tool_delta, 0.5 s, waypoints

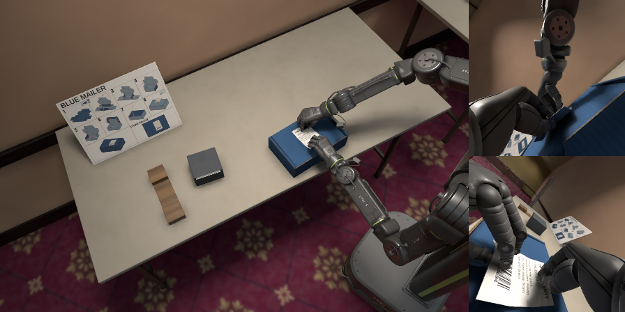R 168 1257 831, -28 96 -1, -96 -28 -3, 0, tips 12 37 103, 19 43 105, 3 42 105, -10 43 102, -23 44 92. L 210 1247 762, -40 64 65, 33 76 -55, 0, tips 13 -34 104, 17 -45 105, 3 -45 105, -10 -40 102, -23 -42 91. Base. Camera 2112, -8 87 49, 100 9 0

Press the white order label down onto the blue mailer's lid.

R500498507500500500500t505531482i497480490m501490495r500500500l500501500 L500500501500500500500t501495498i500503499m500502499r500501499l500499500 B500500500
